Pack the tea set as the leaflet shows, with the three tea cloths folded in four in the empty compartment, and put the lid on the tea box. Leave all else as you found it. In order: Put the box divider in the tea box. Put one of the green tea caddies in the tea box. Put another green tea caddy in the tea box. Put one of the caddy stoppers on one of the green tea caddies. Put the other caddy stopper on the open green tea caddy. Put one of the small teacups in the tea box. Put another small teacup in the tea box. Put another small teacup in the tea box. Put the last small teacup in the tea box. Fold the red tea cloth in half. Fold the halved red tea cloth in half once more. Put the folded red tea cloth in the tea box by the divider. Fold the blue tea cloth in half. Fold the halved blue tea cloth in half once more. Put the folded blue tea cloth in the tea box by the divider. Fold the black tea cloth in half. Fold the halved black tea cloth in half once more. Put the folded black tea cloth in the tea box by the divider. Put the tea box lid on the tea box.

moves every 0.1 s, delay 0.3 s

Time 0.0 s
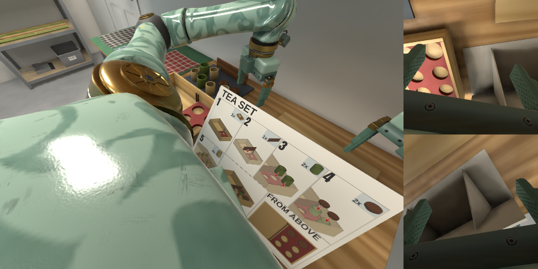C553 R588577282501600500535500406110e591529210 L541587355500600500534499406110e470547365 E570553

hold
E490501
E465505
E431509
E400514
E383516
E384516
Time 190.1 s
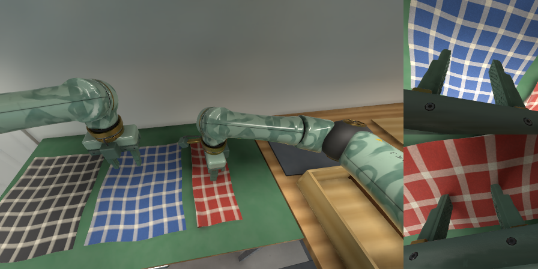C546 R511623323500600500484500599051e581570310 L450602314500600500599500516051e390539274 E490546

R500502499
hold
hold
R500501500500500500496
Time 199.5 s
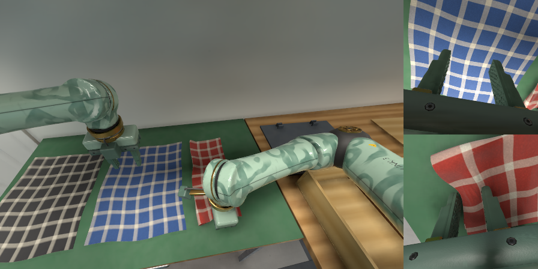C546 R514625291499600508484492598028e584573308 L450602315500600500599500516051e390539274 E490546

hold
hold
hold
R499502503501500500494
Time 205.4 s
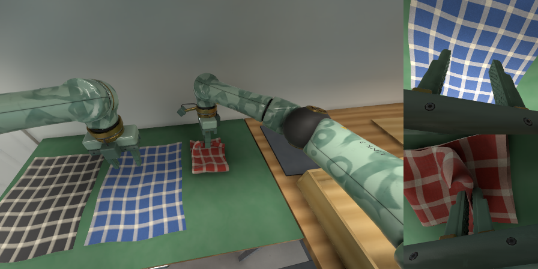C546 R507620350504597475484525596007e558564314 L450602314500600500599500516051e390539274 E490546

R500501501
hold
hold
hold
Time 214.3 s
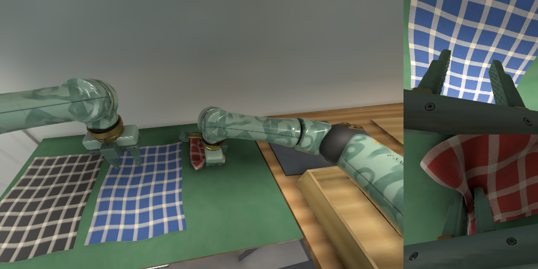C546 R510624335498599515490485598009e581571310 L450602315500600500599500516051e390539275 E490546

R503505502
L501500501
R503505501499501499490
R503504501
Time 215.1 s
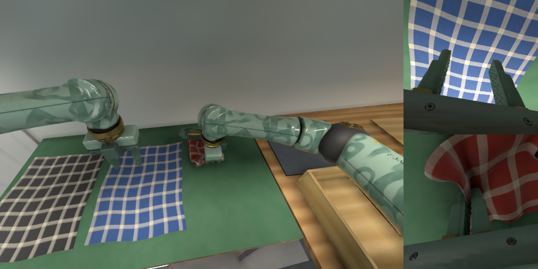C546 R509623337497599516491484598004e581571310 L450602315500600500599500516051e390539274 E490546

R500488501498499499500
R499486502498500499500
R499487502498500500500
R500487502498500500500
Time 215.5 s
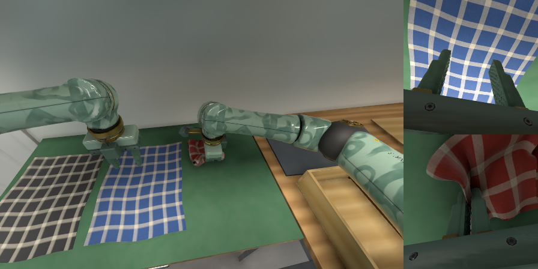C546 R509621337498599514491486599004e580568310 L450602314500600500599500516051e390539274 E490546

R500486502498500500500
R500485504498500500500
R500485505497499500500
R501485505497499500500
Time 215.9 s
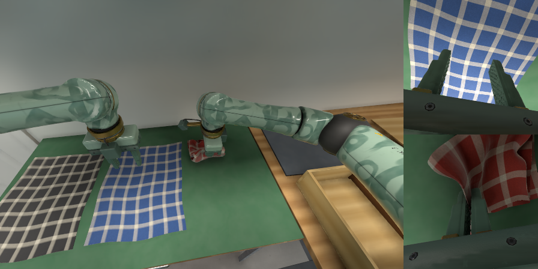C546 R509615338499599511491489599004e579564312 L450602315500600500599500516051e390539274 E490546

R501484505497499499500
R501485505
R500487505498500500500
R501491503498500500500
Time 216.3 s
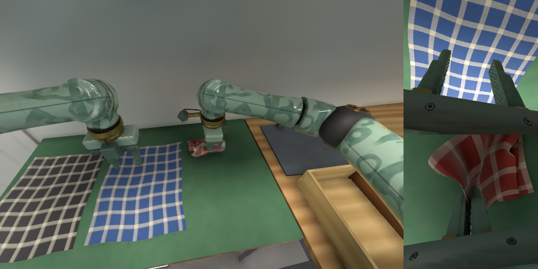C546 R509609340499600507490493599004e578560313 L450602315500600500599500516051e390539274 E490546

R501494502
hold
hold
hold
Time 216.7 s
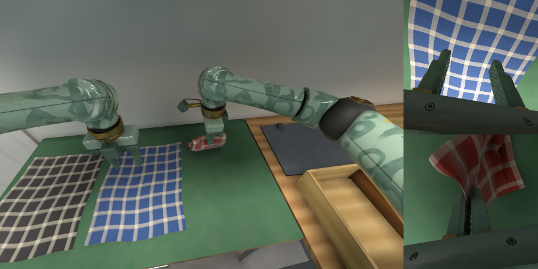C546 R510604342499600504489496599004e577557314 L450602315500600500599500516051e390539274 E490546

R501498499
R502495499499500500500
R503490499499499500500
R504486499499499500500
R505483499499499500500
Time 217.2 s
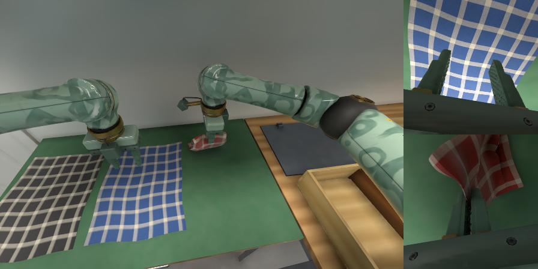C546 R510603342499600503489497599004e578556314 L450602315500600500599500516051e390539274 E490546

R507481498498500499500
R508480498498500499500
R510481497498499500500
R513483494498499500500
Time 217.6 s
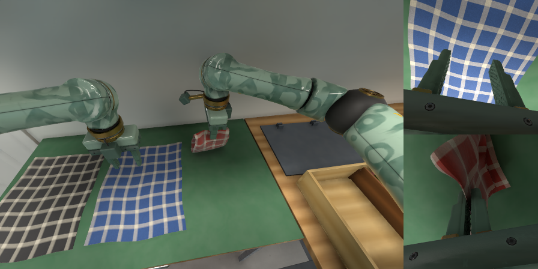C546 R512597342500600502488498599004e579552315 L450602315500600500599500516051e390539274 E490546

R516484492
R519486491498500499500
R520486491
R521487490498499500500
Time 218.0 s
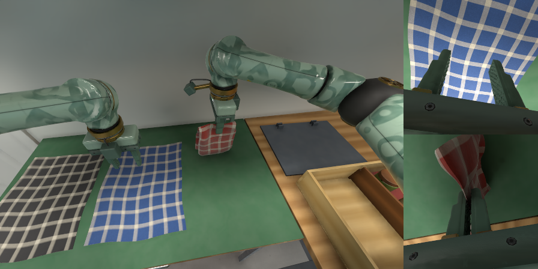C546 R517590339500600500487500599004e584547314 L450602315500600500599500516051e390539274 E490546

R521486490498499500500
R521487489
R520487490498500499500e518494492
R518488491
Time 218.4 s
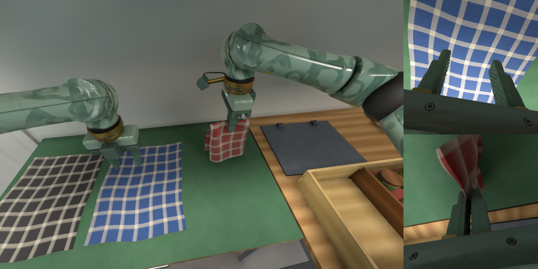C546 R526584336500600497486503599004e592542311 L450602315500600500599500516051e390539274 E490546

R516489493
R511492494499499500500
R507495496
R503497498
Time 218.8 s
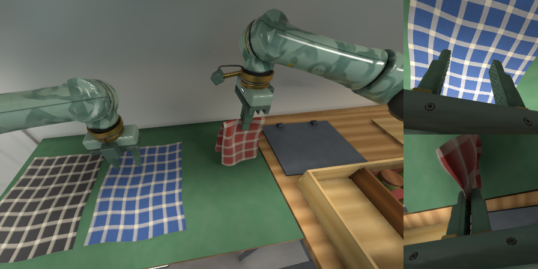C546 R534579332501600496486504599004e599539308 L450602314500600500599500516051e390539274 E490546

R501499499
hold
hold
hold
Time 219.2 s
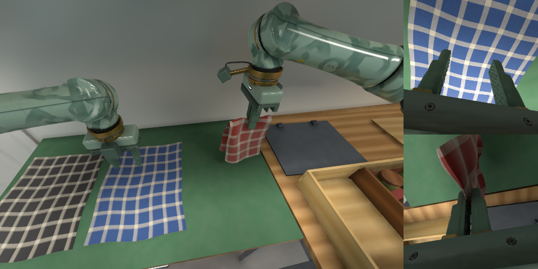C546 R536578331501600495486505599004e601539307 L450602314500600500599500516051e390539274 E490546

hold
hold
hold
hold
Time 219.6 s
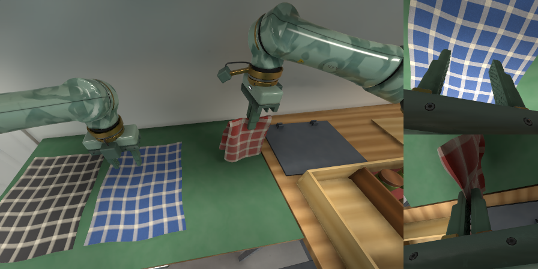C546 R536578331501600495486505599004e601539307 L450602315500600500599500516051e390539274 E490546

hold
hold
hold
hold
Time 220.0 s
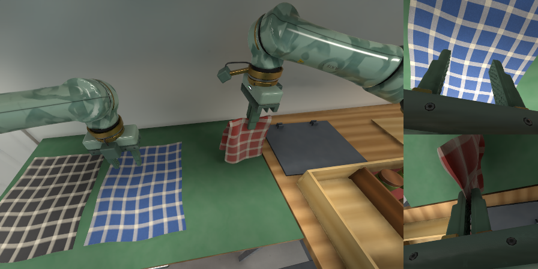C546 R536578331501600495486505599004e601539307 L450602315500600500599500516051e390539274 E490546

hold
hold
hold
hold
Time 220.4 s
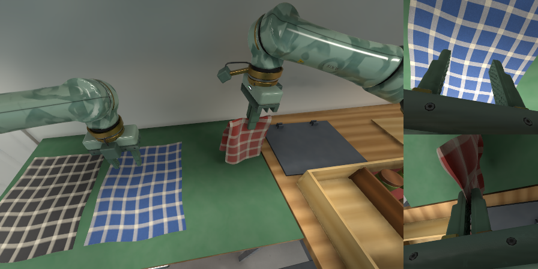C546 R536578331501600495486505599004e601539307 L450602315500600500599500516051e390539274 E490546

hold
hold
hold
hold
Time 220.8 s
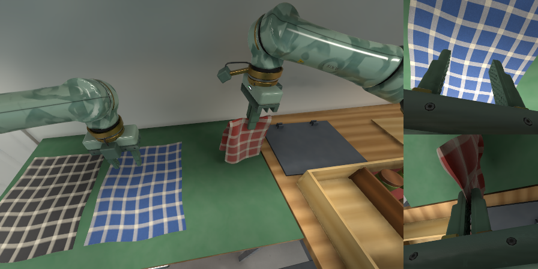C546 R536578331501600495486505599004e601539307 L450602315500600500599500516051e390539274 E490546

hold
hold
hold
hold
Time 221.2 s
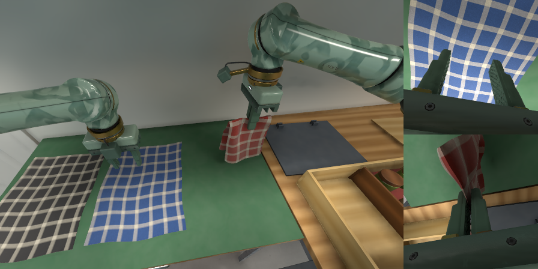C546 R536578331501600495486505599004e601539307 L450602315500600500599500516051e390539274 E490546

hold
hold
R503498498
R506497496
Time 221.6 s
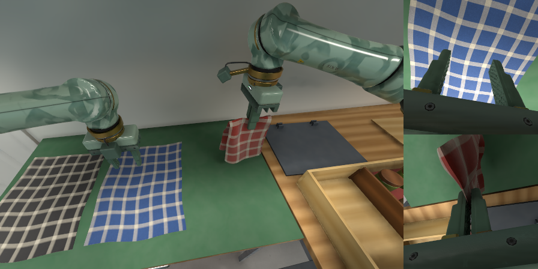C546 R536578331501600495486505599004e601539307 L450602315500600500599500516051e390539274 E490546

R512496494501500500500
R517495493
R521493490501500500500
R524492489501500500500
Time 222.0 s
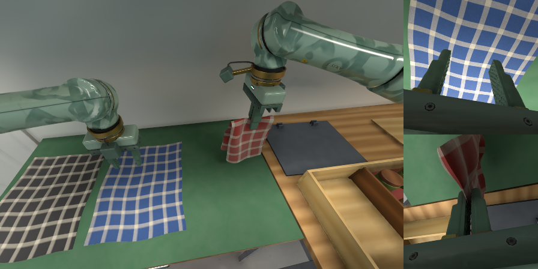C546 R538577330501600496486505599004e603538305 L450602314500600500599500516051e390539274 E490546

R526491488502500500500
R526492489502500500500
R526493489
R526495489501500500500
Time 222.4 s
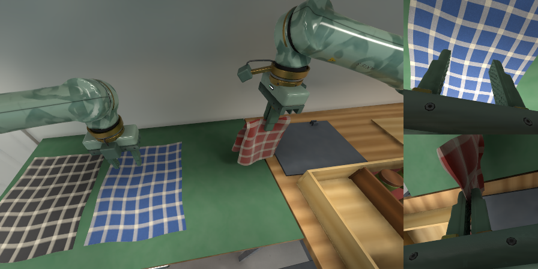C546 R548574326500600498486502599004e612537299 L450602315500600500599500516051e390539274 E490546

R526496489
R527498489
R527499489
R527499490
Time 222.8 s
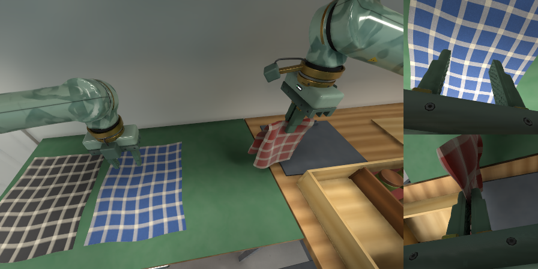C546 R559572321500600500486500599004e621537290 L450602315500600500599500516051e390539274 E490546

R527499489
R527499489
R527500489
R527500490501500499500
